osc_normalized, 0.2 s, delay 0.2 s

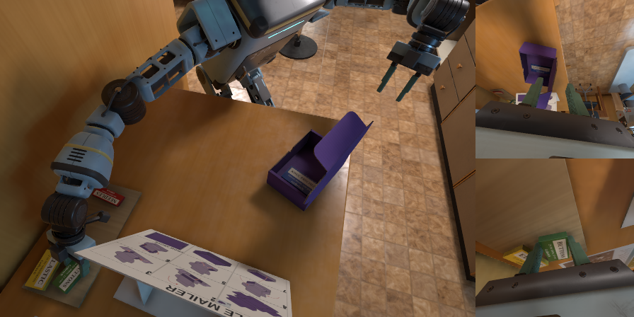R 346 -907 783, 16 -38 -91, 92 38 0, 49. L 576 12 1031, 7 -46 -88, 99 12 2, 45. Base. Camera 752 -691 1544, -44 37 -82, 64 77 1

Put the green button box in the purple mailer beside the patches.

[0.000, 0.003, 0.112, -0.004, -0.002, -0.003, 0.30, 0.000, 0.000, 0.000, 0.000, 0.000, 0.000, 0.18, 0.000, 0.000, 0.000]
